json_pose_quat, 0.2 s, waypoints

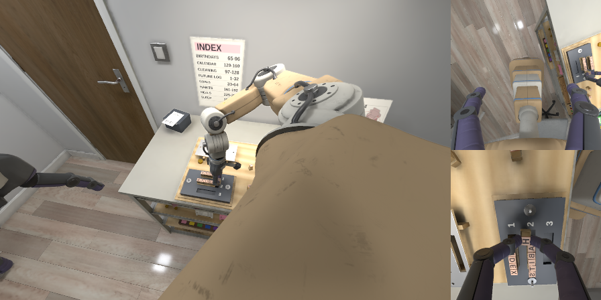R 256 -363 78, 0 0 -100, -26 97 0, 8, tips 0 -13 146, 0 12 147. L 347 -1 408, 0 0 -100, 0 -100 0, 126, tips 0 75 146, 0 -74 147. Base. Head -60 50. Camera 54 -70 698, 32 -56 -77, -87 -50 0
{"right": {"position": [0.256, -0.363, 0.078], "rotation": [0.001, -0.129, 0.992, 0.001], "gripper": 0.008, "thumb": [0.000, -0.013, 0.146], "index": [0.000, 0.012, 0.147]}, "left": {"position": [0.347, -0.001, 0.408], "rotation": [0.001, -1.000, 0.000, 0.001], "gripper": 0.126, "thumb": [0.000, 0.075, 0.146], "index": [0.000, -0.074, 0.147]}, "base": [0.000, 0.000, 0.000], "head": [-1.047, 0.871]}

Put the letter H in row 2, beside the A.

{"right": {"position": [0.258, -0.353, 0.078], "rotation": [0.001, -0.169, 0.986, 0.001], "gripper": 0.000, "thumb": [0.000, 0.000, 0.140], "index": [0.000, -0.006, 0.138]}, "left": {"position": [0.347, -0.001, 0.409]}, "head": [-1.045, 0.871]}
